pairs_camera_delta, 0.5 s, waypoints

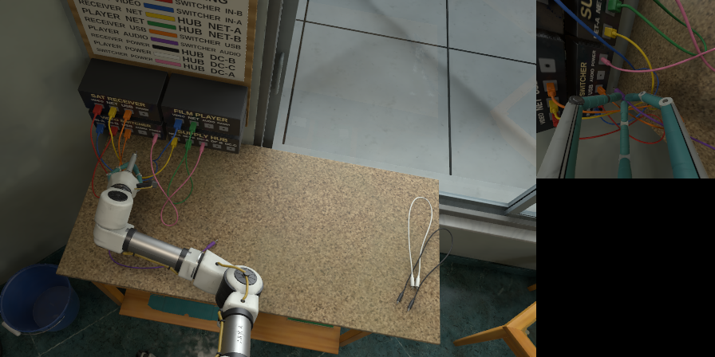R -411 -41 1360, -13 -39 91, -41 86 31, 7, tips 0 -15 199, 7 2 199, -7 1 199. Base. Camera 1419, 8 -44 -89

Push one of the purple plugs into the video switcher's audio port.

position x=+11 y=-45 z=+18 rotation rx=-1.4 ry=-0.5 rz=-0.7 grip=-3 thumb thumb_x=+0 thumb_y=+1 thumb_z=+0 index index_x=-11 index_y=-2 index_z=-3 middle middle_x=+11 middle_y=-2 middle_z=-4 | base forward=+0 left=+0 turn_left=+0.0
